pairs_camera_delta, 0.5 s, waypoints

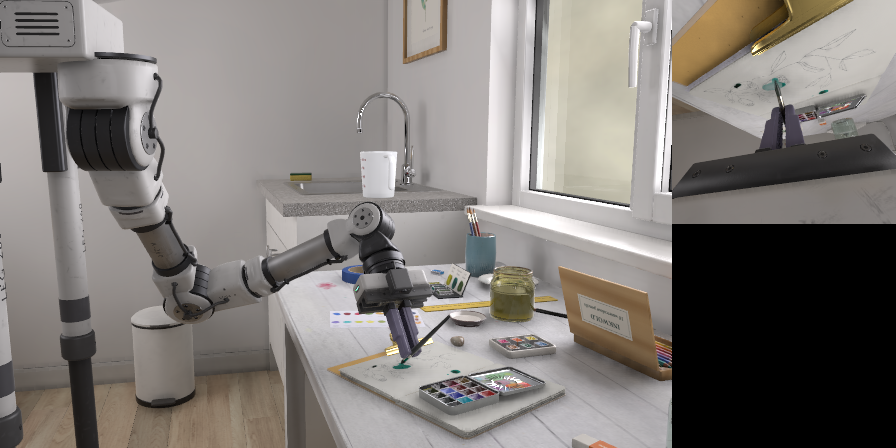R 111 187 928, 23 83 -52, 94 -5 33, 6. Base. Camera 367, -1 -99 -15

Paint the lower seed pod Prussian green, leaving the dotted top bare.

position x=-9 y=+2 z=-10 rotation rx=+0.1 ry=-0.1 rz=+0.0 grip=-6 | base forward=+0 left=+0 turn_left=+0.0
